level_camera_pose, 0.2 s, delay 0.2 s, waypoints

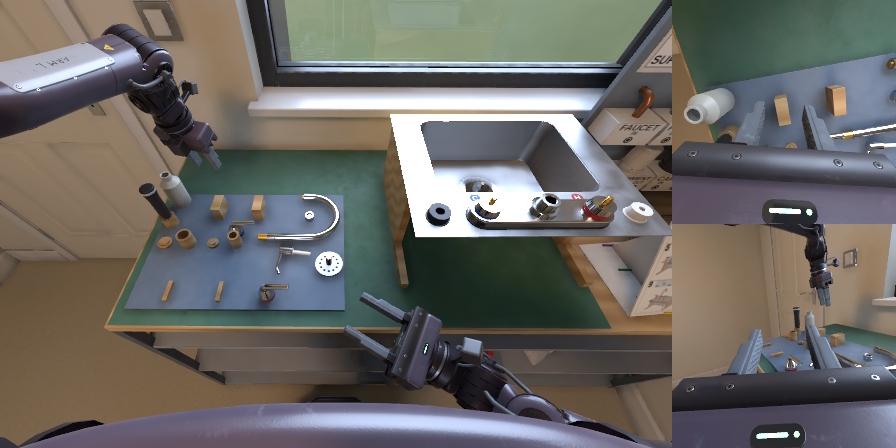R 39 462 161, -87 -19 46, 47 0 88, 50. L -317 476 546, 6 98 20, 96 0 -27, 43. Base. Head 0 53. Camera 646, 0 80 60, 100 0 0
R510615290413481546547500588050 L421619387506598520596500473043 B500500500 E500500

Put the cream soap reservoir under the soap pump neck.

B513586499 E501497
